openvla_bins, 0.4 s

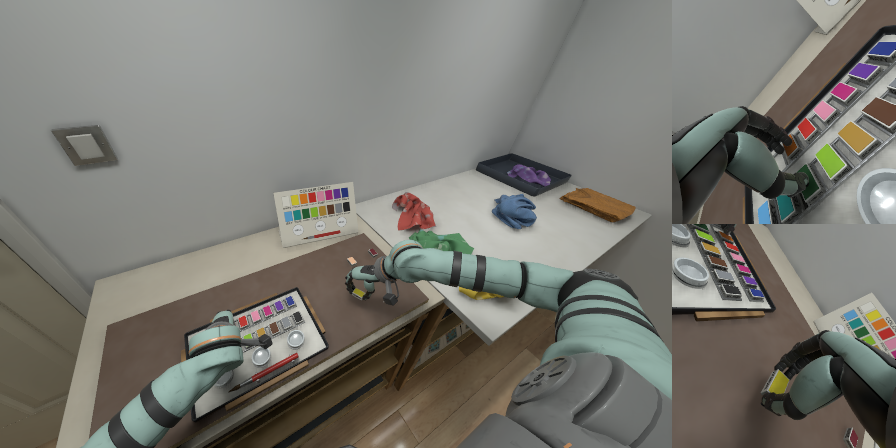R 61 188 663, -7 79 61, -82 -39 42, 26, tips 13 20 104, 18 59 105, 3 59 105. L -249 266 582, -11 70 70, 48 65 -58, 36, tips 13 -16 104, 18 -64 105, 3 -64 105. Base. Camera 628, 4 -79 -62

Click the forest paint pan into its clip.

54 136 109 125 143 146 38 128 129 128 128 127 128 128 128 128 122 111 110 126 133 130 117 128 128 128 128 128 128 128 128 128 128 128 128
